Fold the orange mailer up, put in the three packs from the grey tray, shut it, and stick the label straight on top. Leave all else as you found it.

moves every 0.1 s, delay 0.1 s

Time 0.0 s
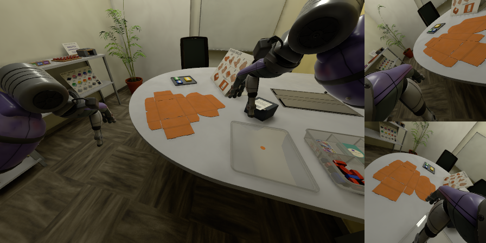C538 R546549335500600500489500599096t515488623i521606624m504606625r487607622e607537279 L435574331500600500511500401096t515512623i521394624m504394625r488393622e394564258 E493538

hold
R500498500 L500498500
R500494500e499496500 L500494500e502497500
R500488500e498491500 L500488500e504494500
R500483499e498486499 L500483500e505488499
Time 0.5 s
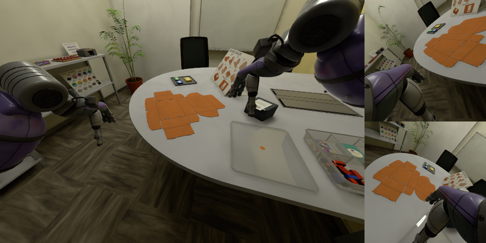C538 R546549335500600500489500599096t515488623i521606624m504606625r487607622e607538279 L435573331500600500511500401096t515512623i521394624m504394625r488393622e394565259 E493538

R500479499e498482498 L500479500e505484499
R500474500501500500500e498478499 L500474500e505480500
R500471500e497476500 L500471500501500500500e505478502
R500472500e497476500 L500471500e504478502
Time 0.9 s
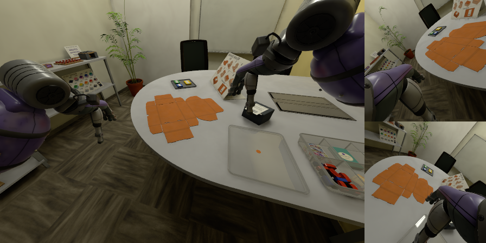C538 R546548337500600501489499599096t515488623i521606624m504606625r487607622e606539281 L434572333500600500511500401096t515512623i521394624m504394625r488393622e396567261 E493538

R500477500e498479499 L500478500e503481500
R500478500e498480499 L500479500e503480500
R500480500e499480498 L500480500e503481499
R500479500e499479498 L500478500e503480500
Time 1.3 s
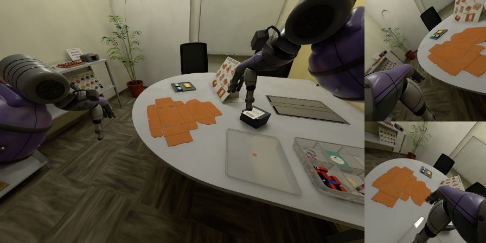C538 R546546339500600501489499599096t515488623i521606624m504606625r487607622e605539282 L434571335500600501511501401096t515512623i521394624m504394625r488393622e397567263 E493538

R500479500e499479498 L500479500e503480500
R500478500e498479499 L500478500e503480500
R500479500e499479498 L500478500e503480499
R500478500e499478498 L500478500e503479499
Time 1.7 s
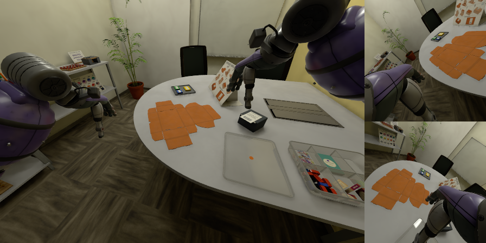C538 R546546341500600501489499599096t515488623i521606624m504606625r487607622e604537284 L434570337500600501511501401096t515512623i521394624m504394625r488393622e399566265 E493538

R500477500e499477498 L500478500e503478499
R500477500e499477497 L500477500e503478499
R500478500e500477496 L500478500e503478498
R500478500e500477496 L500478500e503478497
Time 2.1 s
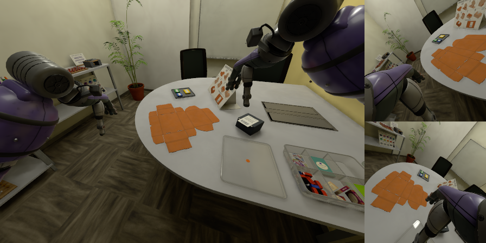C538 R545546344500600501489499599096t515488623i521606624m504606625r487607622e603537285 L434570340500600501511501401096t515512623i521394624m504394625r488393622e400567267 E493538

R500478500e499477496 L500478500e503478497
R500480500e500477495 L500480500e504479496
R500480500e500476494 L500480500e504478496
R500480500e499476494 L500480500e505478495
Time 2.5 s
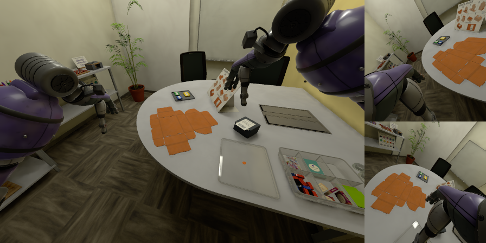C538 R545547346500600501489499599096t515488623i521606624m504606625r487607622e603539287 L433571343500600501511501401096t515512623i521394624m504394625r488393622e401569269 E493538

R500486500e500479493 L500485500e505480493
R500492501e500484493 L500492500e505486493
R500499501499500500500e500492496 L500500500499500500500e504495496
R500502501 L500503500
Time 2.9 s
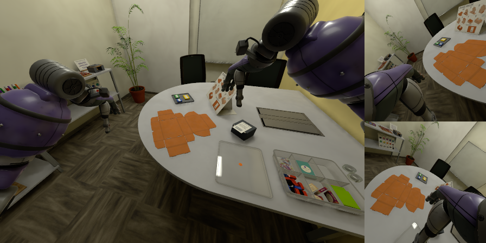C538 R545551351500600501489499599096t515488623i521606624m504606625r487607622e602539289 L433576347500600500511500401096t515512623i521394624m504394625r488393622e402570270 E493538

hold
L500497500
R500498499
hold
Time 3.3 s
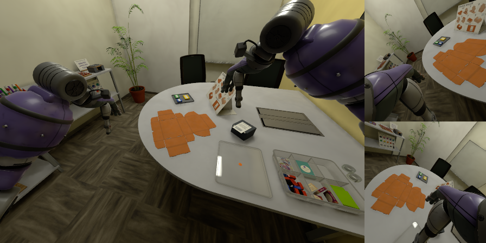C538 R545552351500600500489500599096t515488623i521606624m504606625r487607622e602539289 L433576347500600500511500401096t515512623i521394624m504394625r488393622e403570270 E493538

hold
B501502498
B503504497
B504506495
B505508493
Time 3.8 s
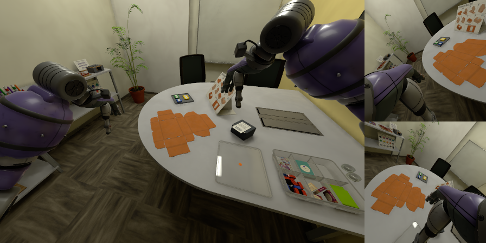C538 R545552351500600500489500599096t515488623i521606624m504606625r487607622e601539289 L433576347500600500511500401096t515512623i521394624m504394625r488393622e402570271 E493538

B506510491
B507512490
B508513489
B509515488
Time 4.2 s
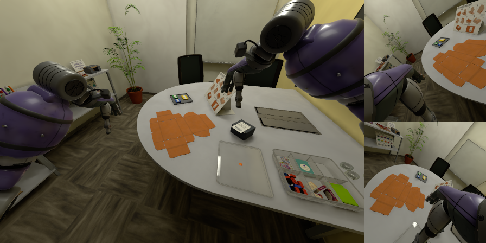C538 R545552351500600500489500599096t515488623i521606624m504606625r487607622e601539288 L433576347500600500511500401096t515512623i521394624m504394625r488393622e402570271 E493538

B511517486
B512519484
B513521482
B514523481
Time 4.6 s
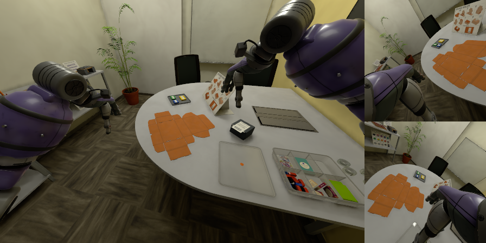C538 R545551351500600500489500599096t515488623i521606624m504606625r487607622e601539288 L433576347500600500511500401096t515512623i521394624m504394625r488393622e402570272 E493538

B515523480
B516525478
B517527477
B518529476
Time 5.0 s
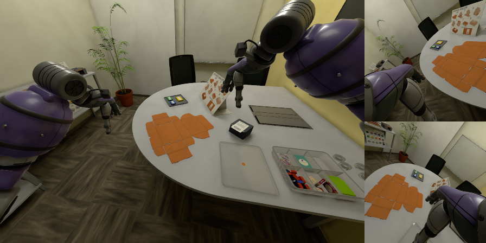C538 R544551351500600500489500599096t515488623i521606624m504606625r487607622e601539288 L433576347500600500511500401096t515512623i521394624m504394625r488393622e401570272 E493538

B519529475
B520531473
B521532472
B522534471
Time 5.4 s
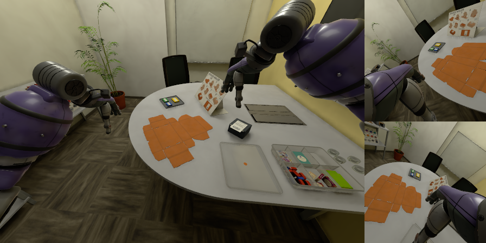C538 R544551351500600500489500599096t515488623i521606624m504606625r487607622e601539288 L433576347500600500511500401096t515512623i521394624m504394625r488393622e401570272 E493538

B522534471
B523536470
B524536469
B524537468
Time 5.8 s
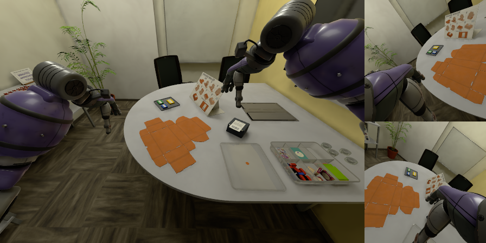C538 R545551351500600500489500599096t515488623i521606624m504606625r487607622e601539288 L433576347500600500511500401096t515512623i521394624m504394625r488393622e401570273 E493538

B525539466
B525539467
B526540466
B526540466
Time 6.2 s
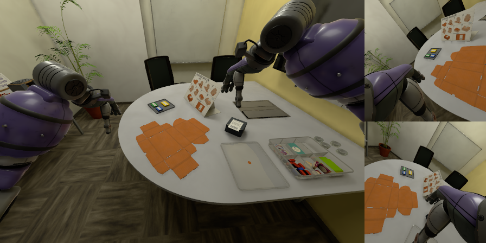C538 R545551351500600500489500599096t515488623i521606624m504606625r487607622e602539289 L433576347500600500511500401096t515512623i521394624m504394625r488393622e402570271 E493538

B527540465
B527541464
B527542464
B527542464
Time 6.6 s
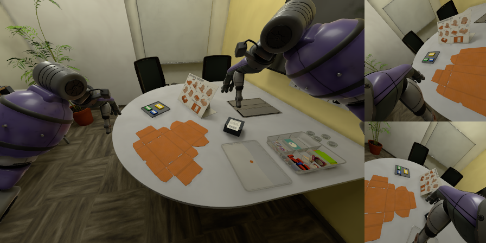C538 R545551351500600500489500599096t515488623i521606624m504606625r487607622e600539288 L433576347500600500511500401096t515512623i521394624m504394625r488393622e401570273 E493538

B528542464
B529543463
B528543463
R499500501 B527542464
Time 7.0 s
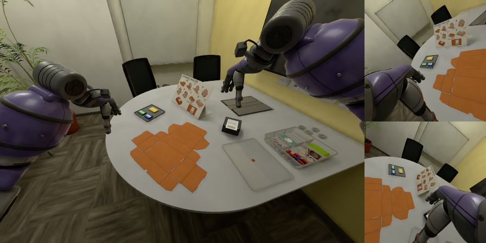C538 R545551351500600500489500599096t515488623i521606624m504606625r487607622e602539289 L433576347500600500511500401096t515512623i521394624m504394625r488393622e402570271 E493538

B527542464
B527541464
B528542464
B527541465
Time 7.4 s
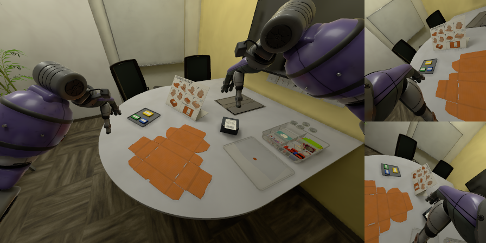C538 R545551351500600500489500599096t515488623i521606624m504606625r487607622e600539288 L433576347500600500511500401096t515512623i521394624m504394625r488393622e401570273 E493538

B527541465
B526541465
B526540465
B526539466
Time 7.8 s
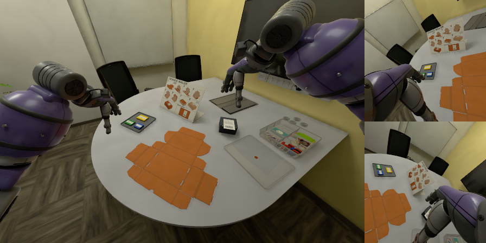C538 R544551351500600500489500599096t515488623i521606624m504606625r487607622e600539288 L433576347500600500511500401096t515512623i521394624m504394625r488393622e401570273 E493538

B525537468
B524537468
B523537469
B523536469
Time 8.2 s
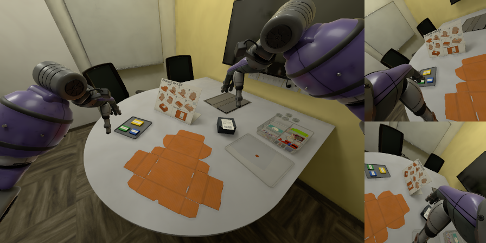C538 R545551351500600500489500599096t515488623i521606624m504606625r487607622e602539288 L433576347500600500511500401096t515512623i521394624m504394625r488393622e402570270 E493538

B522534471
B521532472
B520531473
B520530474
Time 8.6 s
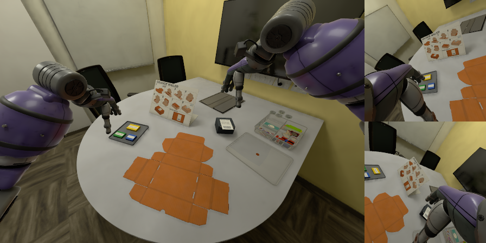C538 R545551351500600500489500599096t515488623i521606624m504606625r487607622e601539288 L433576347500600500511500401096t515512623i521394624m504394625r488393622e401570272 E493538

B519530475
B518528476
B517527477
B515525479
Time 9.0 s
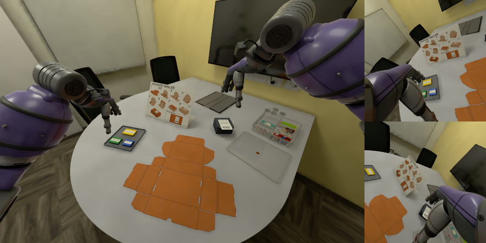C538 R545551351500600500489500599096t515488623i521606624m504606625r487607622e601539288 L433576347500600500511500401096t515512623i521394624m504394625r488393622e402570272 E493538

B514523481
B513521482
B513520483
B511518485
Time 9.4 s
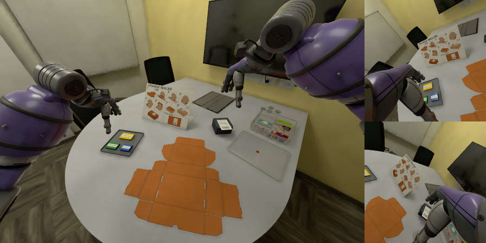C538 R545551351500600500489500599096t515488623i521606624m504606625r487607622e601539288 L433576347500600500511500401096t515512623i521394624m504394625r488393622e402570272 E493538

B510516486
B509514488
B508513489
B507511491
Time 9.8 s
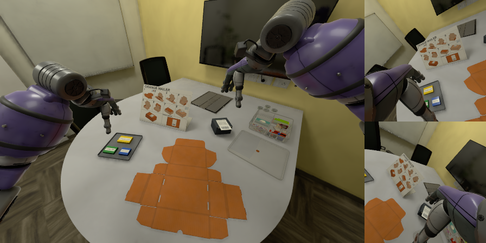C538 R545551351500600500489500599096t515488623i521606624m504606625r487607622e601539289 L433576347500600500511500401096t515512623i521394624m504394625r488393622e402570271 E493538

B506509493
B504507494
B503505496
B502503497
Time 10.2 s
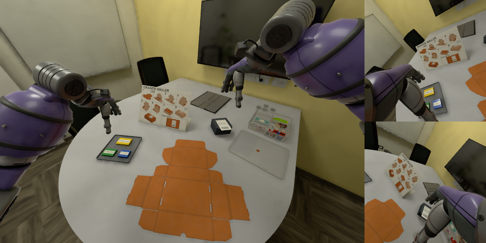C538 R545551351500600500489500599096t515488623i521606624m504606625r487607622e602539288 L433576347500600500511500401096t515512623i521394624m504394625r488393622e402570270 E493538

hold
hold
hold
hold
